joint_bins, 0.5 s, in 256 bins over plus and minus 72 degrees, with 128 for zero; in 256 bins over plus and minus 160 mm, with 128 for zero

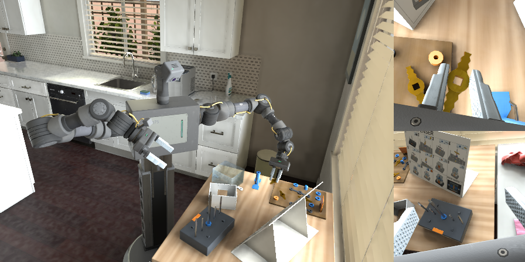R joints 113 49 -75 122 -56 9 -60, 507 -119 489, 41 71 -58, 86 -50 0, 110. L joints 70 102 -104 96 -31 37 -142, 326 582 105, 40 -55 -74, -81 -59 0, 27. Torso joints 815. Base. Camera 1372 -379 1016, -83 36 -42, 38 92 4

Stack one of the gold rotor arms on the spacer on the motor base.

128 128 128 128 128 128 128 255 129 118 154 149 98 123 125 48 128 128 128 128
